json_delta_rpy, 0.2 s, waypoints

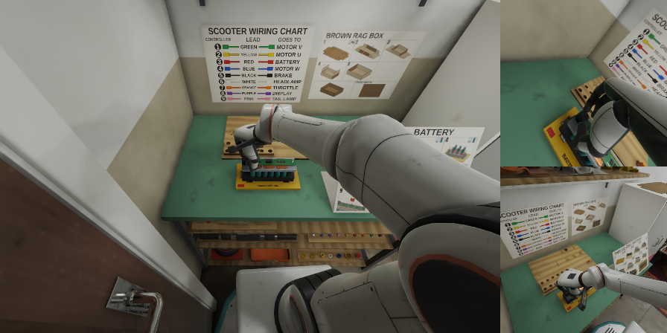R 521 140 97, 1 0 -100, 92 38 1, 15, tips 24 41 154, 24 93 156, 9 61 105, -14 57 94, -30 56 85. Base. Camera 19 153 635, 66 -4 -75, -5 -100 0

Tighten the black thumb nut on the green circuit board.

{"arm": {"position": {"x": 1.2, "y": 0.8, "z": -0.6}, "rotation": {"roll": 0.4, "pitch": -0.1, "yaw": 8.0}, "grip": 0.10, "thumb": {"thumb_x": -0.7, "thumb_y": 0.4, "thumb_z": 0.2}, "index": {"index_x": -0.3, "index_y": -0.4, "index_z": -0.1}, "middle": {"middle_x": 0.0, "middle_y": 0.1, "middle_z": -0.2}, "ring": {"ring_x": -0.1, "ring_y": -0.1, "ring_z": -0.1}, "little": {"little_x": 0.6, "little_y": 0.1, "little_z": -1.0}}, "base": {"forward": 0.1, "left": 0.1, "turn_left": 0.0}}
